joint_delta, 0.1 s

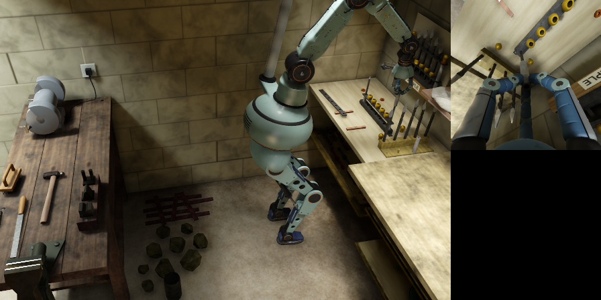R joints 10 16 109 7 39 -29, 461 -67 942, 12 3 -99, 96 26 12, 11, tips 0 -13 147, 12 7 146, -12 7 147. Torso joints 242. Base. Camera -709 -1612 1963, 16 77 -62, 98 -20 0

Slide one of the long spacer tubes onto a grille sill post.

R499522510505468495489t500511494i488493493m514491492
